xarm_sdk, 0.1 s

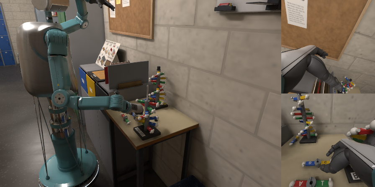R 397 -442 62, 26 59 -77, 91 -40 0, 22, tips 15 21 125, 15 72 125, 7 44 74. L 433 51 666, 31 -78 -55, -92 -39 4, 96, tips 15 12 123, 21 -106 124, 4 -106 125. Base. Camera -50 -1303 595, 45 81 -38, 87 -49 0
right.set_servo_cartesian([397.3, -442.1, 61.9, 179.9, -40.1, 66.2])
right.set_gripper_position(191)
right.move_thumb(15.1, 21.3, 124.6)
right.move_index(15.5, 72.0, 125.5)
right.move_middle(6.6, 43.8, 74.3)
left.set_servo_cartesian([432.9, 51.3, 666.3, 176.3, -56.7, -63.8])
left.set_gripper_position(850)
left.move_thumb(15.2, 11.9, 123.1)
left.move_index(21.2, -105.6, 124.2)
left.move_middle(4.1, -106.2, 125.3)
base.move(0.0, 0.0, 0.0)

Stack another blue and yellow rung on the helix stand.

right.set_servo_cartesian([402.7, -438.4, 57.6, 179.8, -40.1, 66.2])
right.set_gripper_position(190)
right.move_thumb(14.8, 21.4, 123.9)
right.move_index(15.4, 71.2, 125.5)
right.move_middle(6.5, 43.9, 74.8)
left.set_servo_cartesian([432.6, 51.4, 666.3, 176.3, -56.7, -63.8])
